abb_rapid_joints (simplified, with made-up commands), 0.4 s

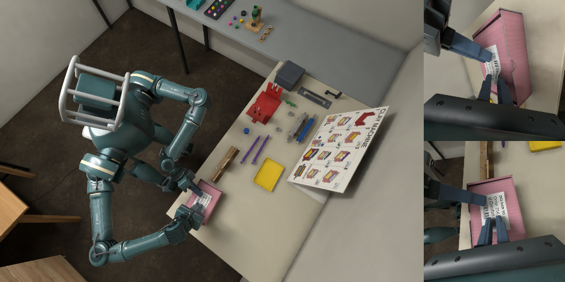R joints 84 62 -73 101 -68 76 -45, 471 -209 923, 9 56 -82, 99 -12 3, 10. L joints 106 -3 -100 103 -129 77 -13, 453 -152 929, 74 -26 -63, -44 52 -73, 14. Torso joints 268. Base. Camera 605 -221 1949, -17 29 -94, 93 35 -6
T_ROB_R: MoveAbsJ [83.5,62.1,-72.6,101.4,-67.6,76.0,-45.3], v10, fine, tool0;
T_ROB_R: g_MoveTo 9.9;
T_ROB_L: MoveAbsJ [105.9,-3.4,-99.8,102.5,-129.3,76.6,-13.2], v10, fine, tool0;
T_ROB_L: g_MoveTo 13.9;
Set_torso [268.4];
Set_base [0.0,0.0,0.0];

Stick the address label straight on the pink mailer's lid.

T_ROB_R: MoveAbsJ [83.3,61.9,-72.9,101.3,-67.9,76.0,-45.3], v10, fine, tool0;
T_ROB_R: g_MoveTo 10.0;
T_ROB_L: MoveAbsJ [109.5,-0.6,-95.8,107.8,-125.1,80.1,-13.4], v150, fine, tool0;
T_ROB_L: g_MoveTo 30.0;
